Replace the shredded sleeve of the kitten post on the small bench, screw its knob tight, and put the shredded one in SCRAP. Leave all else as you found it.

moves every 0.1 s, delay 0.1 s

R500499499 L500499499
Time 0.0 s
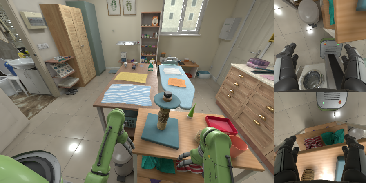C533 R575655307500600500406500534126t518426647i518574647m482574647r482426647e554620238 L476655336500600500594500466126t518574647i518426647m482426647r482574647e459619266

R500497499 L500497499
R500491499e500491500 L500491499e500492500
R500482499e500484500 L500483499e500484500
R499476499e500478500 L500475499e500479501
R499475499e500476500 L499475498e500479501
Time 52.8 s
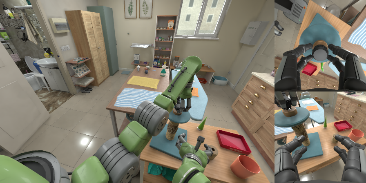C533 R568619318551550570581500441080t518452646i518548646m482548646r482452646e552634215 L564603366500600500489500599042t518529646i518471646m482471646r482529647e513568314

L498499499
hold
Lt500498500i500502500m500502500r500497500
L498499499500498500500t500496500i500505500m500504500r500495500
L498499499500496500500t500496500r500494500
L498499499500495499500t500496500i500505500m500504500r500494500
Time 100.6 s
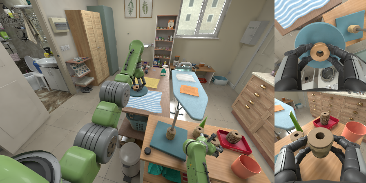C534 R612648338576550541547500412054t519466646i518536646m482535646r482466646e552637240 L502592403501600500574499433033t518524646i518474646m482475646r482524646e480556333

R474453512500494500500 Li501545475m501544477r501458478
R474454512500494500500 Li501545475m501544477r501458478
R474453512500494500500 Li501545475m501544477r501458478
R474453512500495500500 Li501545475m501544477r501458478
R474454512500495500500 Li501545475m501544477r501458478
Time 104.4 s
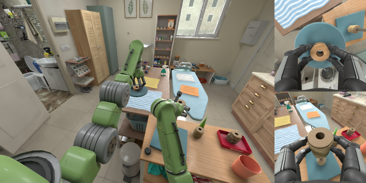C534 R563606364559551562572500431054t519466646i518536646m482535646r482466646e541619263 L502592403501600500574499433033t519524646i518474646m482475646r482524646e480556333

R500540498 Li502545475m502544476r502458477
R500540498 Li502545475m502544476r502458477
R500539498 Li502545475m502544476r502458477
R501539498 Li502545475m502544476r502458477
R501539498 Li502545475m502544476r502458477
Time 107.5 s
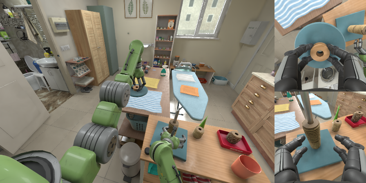C534 R561643345554551567578500437080t519452647i518548647m482547646r482453646e547637234 L502592403501600500574499433033t519524646i518474646m482475646r482524646e480556333

R547508482501500500500 Li502545474m502544476r502458477
R548509493 Li502545474m502544476r502458477
R546509507 Li502545475m502544476r502458477
R544509520500500499500 Li502545475m502544476r502458477
R543509529 Li502545474m502544476r502458477
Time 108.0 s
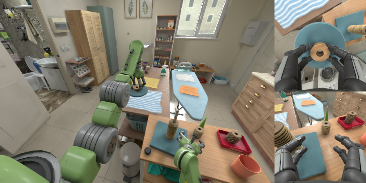C533 R586648342553551567578501438080t519452647i518548647m482547646r482453646e550639225 L502592403501600500574499433033t519524646i518474646m482475646r482524646e480556334

R541509532 Li502545474m502544476r502458477
R540508533 Li502545475m502544476r502458477
R540508532501499500500 Li502545475m502544476r502458477
R535507528 Li502545474m502544476r502458477
R528506523 Li502545474m502544476r502458477
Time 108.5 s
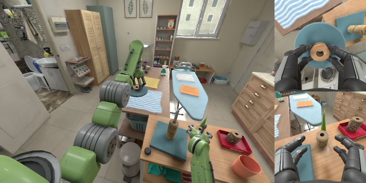C534 R609654358553551568579501438080t519452647i518548647m482547646r482453646e554639241 L502592403501600500574499433033t519524646i518474646m482475646r482524646e480556333

R519503516 Li502545474m502544476r502458477
R511501509 Li502545475m502544476r502458477
R504500503 Li502545475m502544476r502458477
Li502545474m502544476r502458477
R499499499500500499500 Li502545474m502544476r502458477
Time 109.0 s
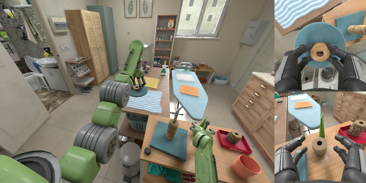C534 R616655364553550568579501438080t519452647i518548647m482547646r482453646e558637249 L501592403501600500574499433033t519524646i518474646m482475646r482524646e480556333

Li502545474m502544476r502458477
Li502545475m502544476r502458477
Li502545475m502544476r502458477
Li502545474m502544476r502458477
R499499499 Li502545474m502544476r502458477
R498499499 Li502545474m502544476r502458477
Li502545475m502544476r502458477
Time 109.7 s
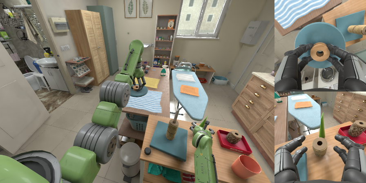C534 R616655365553550568579500438080t519452647i518548647m482547646r482453646e558637249 L501592403501600500574499433033t519524646i518474646m482475646r482524646e480556333

Li502545475m502544476r502458477
R500499499 Li502545474m502544476r502458477
Li502545474m502544476r502458477
R500502499t500502500i500498500m500498500r500502500 Li502545474m502544476r502458477
R500509500t500506500i500491500m500491500r500509500 Li502545474m502544476r502458477
R501517502t499501500i500498500m500498500r500502500 Li502545474m502544476r502458477
R505526507t499500500 Li502545474m502544476r502458477
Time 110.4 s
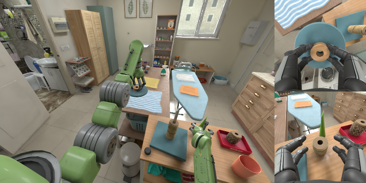C534 R616658365553550568579500438072t519455647i518543647m482543646r482457646e558638250 L501592403501600500574499433033t519524646i518474646m482475646r482524646e480556333

R508530510t500499500 Li502545474m502544476r502458477
R507529509 Li502545474m502544476r502458477
R505523505 Li502545474m502544476r502458477
R502515501 Li502545474m502544476r502458477
R500508499 Li502545474m502544476r502458477
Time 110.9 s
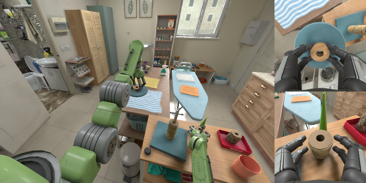C534 R619673370553550568579500438075t519454647i518545647m482545646r482455646e560639253 L501592403501600500574499433033t519524646i518474646m482475646r482524646e480556333

Li502545474m502544476r502458477
Li502545474m502544476r502458477
Li502545474m502544476r502458477
Li502545474m502544476r502458477
Rt500505500i500495500m500495500r500505500 Li502545474m502544476r502458477
Li502545474m502544476r502458477
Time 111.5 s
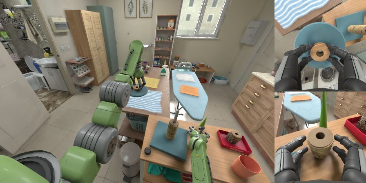C534 R619674370553550568579500438075t519455647i518545647m482545646r482455646e560640254 L501592403501600500574499433033t519524646i518474646m482475646r482524646e480556333

Rt500505500i500495500m500495500r500505500 Li502545474m502544476r502458477
R500499498t500505500i500495500m500495500r500505500 Li502545474m502544476r502458477
Rt500505500i500495500m500495500r500505500 Li502545474m502544476r502458477
Rt500505500i500495500m500495500r500505500 Li502545474m502544476r502458477
Rt500505500i500495500m500500501r500505500 Li502545474m502544476r502458477
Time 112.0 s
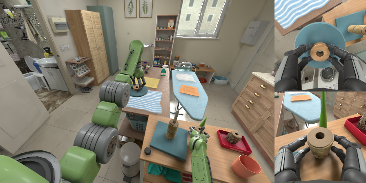C534 R619674370553550568579500438060t519462647i518538647m482538646r482462646e560640254 L501592403501600500574499433033t519524646i518474646m482475646r482524646e480556333

Ri500494500m500495500r500505500 Li502545474m502544476r502458477
Rt500509498i500486498m500486498r500513498 Li502545474m502544476r502458477
Rt500513497i500478495m500477495r500520496 Li502545474m502544476r502458477
Rt500514497i500478495r500521495 Li502545474m502544476r502458477
Ri500480496 Li502545475m502544476r502458478
Rm500480496 Li502545475m502544476r502458478
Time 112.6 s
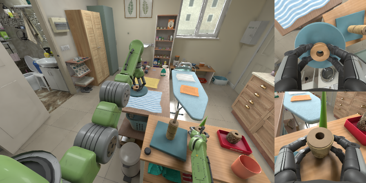C534 R620674370553550568579500438055t519465647i518535646m482536646r482464646e560640254 L501592403501600500574499433033t519524646i518474646m482475646r482524646e480556333

Li502545474m502544476r502458477
Li502545474m502544476r502458477
R500496499 Li502545474m502544476r502458477
R500488499 Li502545475m502544476r502458478
R499477499 Li502545475m502544476r502458478
R496466498 Li502545474m502544476r502458477
R493457497 Li502545474m502544476r502458477
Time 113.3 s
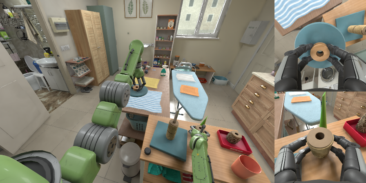C534 R619670370553550568579500438055t519465647i518535646m482536646r482464646e560639253 L501592403501600500574499433033t519524646i518474646m482475646r482524646e480556333

R488450497 Li502545474m502544476r502458477
R483448497500501500500 Li502545475m502544476r502458478
R481448498500502500500 Li502545475m502544476r502458478
R480448498 Li502545474m502544476r502458477
R481448497499502501500 Li502545474m502544476r502458477
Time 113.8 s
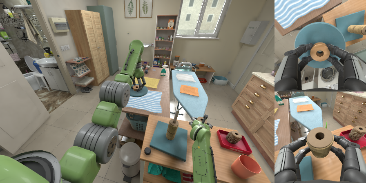C534 R612644369554550568578500437055t519465647i518535646m482536646r482464646e558634255 L501592403501600500574499433033t519524646i518474646m482475646r482524646e480556333

R481448497 Li502545474m502544476r502458477
R481447497500502500500 Li502545475m502544476r502458478
R480448496 Li502545475m502544476r502458478
R479449496500501500500 Li502545474m502544476r502458477
R477450496500502500500 Li502545474m502544476r502458477
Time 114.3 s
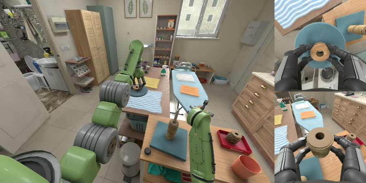C534 R602616368556551566576500435055t519465647i518535646m482536646r482464646e556624261 L501592403501600500574499433033t519524646i518474646m482475646r482524646e480556333

R472454496 Li502545474m502544476r502458477
R466458495500502501500 Li502545475m502544476r502458478
R460464494 Li502545475m502544476r502458478
R455472493499502500500 Li502545474m502544476r502458477
R452481493 Li502545474m502544476r502458477
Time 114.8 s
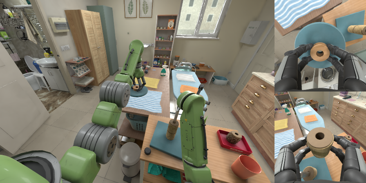C534 R585593366557551564574501433055t519465647i518535646m482536646r482464646e549612268 L501592403501600500574499433033t519524646i518474646m482475646r482524646e480556333

R455489493500501500500 Li502545474m502544476r502458477
R465496494 Li502545475m502544476r502458478
R477500496500501500500 Li502545475m502544476r502458478
R489504497 Li502545474m502544476r502458477
R497505498500500501500 Li502545474m502544476r502458477
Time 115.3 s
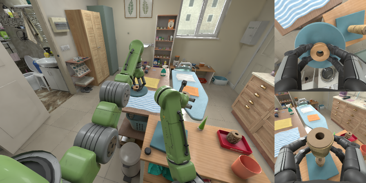C534 R565588364559551562573500431055t519465647i518535646m482536646r482464646e540608269 L502592403501600500574499433033t519524646i518474646m482475646r482524646e481556333

R501503498 Li502545475m502544476r502458478
R501500498 Li502545475m502544476r502458478
Li502545475m502544476r502458477
R500499498 Li502545474m502544476r502458477
Li502545474m502544476r502458477
Li502545475m502544476r502458478
R501499498 Li502545475m502544476r502458478
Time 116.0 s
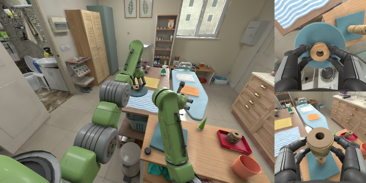C534 R563589364559552562573500431055t519465647i518535646m482536646r482464646e539608269 L502592403501600500574499433033t519524646i518474646m482475646r482524646e480556333

R502499497 Li502545475m502544476r502458477
Li502545474m502544476r502458477
Li502545474m502544476r502458477
Li502545475m502544476r502458478
R500499498 Li502545475m502544476r502458478
R500503498 Li502545475m502544476r502458477
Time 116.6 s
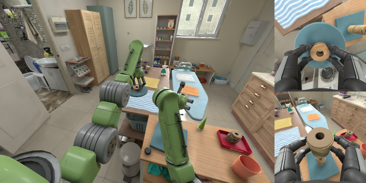C534 R564589364559552562573500431055t519465647i518535646m482536646r482464646e539608269 L502592403501600500574499433033t519524646i518474646m482475646r482524646e480556333

R499509498 Li502545475m502544476r502458477
R500513498 Li502545475m502544476r502458478
R500514498 Li502545475m502544476r502458478
R501514498 Li502545474m502544476r502458477
R501514498 Li502545475m502544476r502458477
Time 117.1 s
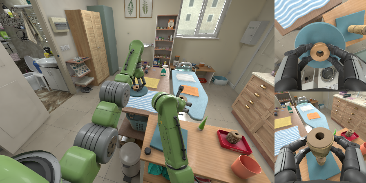C534 R563595364559552562573500431055t519465647i518535646m482536646r482464646e540612267 L502592403501600500574499433033t519524646i518474646m482475646r482524646e480556333

R500518498 Li502545475m502544476r502458477
R500522498 Li502545475m502544476r502458478
R500528498 Li502545475m502544476r502458478
R500535498 Li502545475m502544476r502458478
R500537498 Li502545475m502544476r502458477
